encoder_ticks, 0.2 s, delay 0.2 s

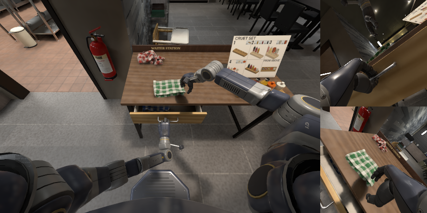R joints 42 78 -91 79 67 -50 19, 613 -161 933, 0 0 -100, 91 41 0, 46, tips 15 17 124, 24 77 125, 6 77 125, -10 40 66, -21 39 60. L joints -34 17 -37 33 -100 -72 138, 499 -44 724, 84 0 -54, -54 0 -84, 0, tips 17 -42 122, 25 -51 125, 6 -48 123, -10 -42 56, -22 -42 51. Torso joints 600. Base. Head 0 54. Camera 111 -2 1451, 58 0 -82, 0 -100 0
2522,2933,1008,2950,2811,1474,2259,46,15,17,124,24,77,125,6,77,125,-10,40,66,-21,39,60,1663,2244,1621,2423,908,1228,3613,0,17,-42,122,25,-51,125,6,-48,123,-10,-42,56,-22,-42,51,600,0,0,2048,2048,2667

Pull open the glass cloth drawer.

2523,2933,1007,2954,2808,1474,2262,46,15,17,124,24,78,125,6,78,125,-10,40,66,-21,39,59,1648,2172,1610,2511,906,1180,3570,0,20,-76,102,17,-29,114,4,-34,113,-11,-42,56,-21,-41,51,601,0,0,2048,2048,2667
